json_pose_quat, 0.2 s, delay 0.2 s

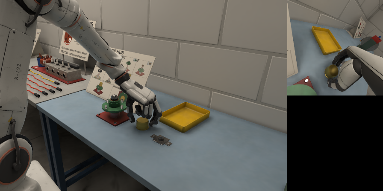R 602 102 39, 0 -1 -100, 55 -84 0, 64, tips 21 24 176, 33 109 178, 9 109 178, -14 57 93, -30 55 84. Camera 28 -462 492, 66 64 -39, 71 -71 2
{"arm": {"position": [0.602, 0.102, 0.039], "rotation": [0.003, 0.958, 0.286, -0.002], "gripper": 0.064, "thumb": [0.021, 0.024, 0.176], "index": [0.033, 0.109, 0.178], "middle": [0.009, 0.109, 0.178], "ring": [-0.014, 0.057, 0.093], "little": [-0.030, 0.055, 0.084]}}

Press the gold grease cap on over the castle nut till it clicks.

{"arm": {"position": [0.602, 0.102, 0.038], "gripper": 0.057, "thumb": [0.021, 0.029, 0.176], "index": [0.033, 0.103, 0.177], "middle": [0.009, 0.104, 0.178]}}
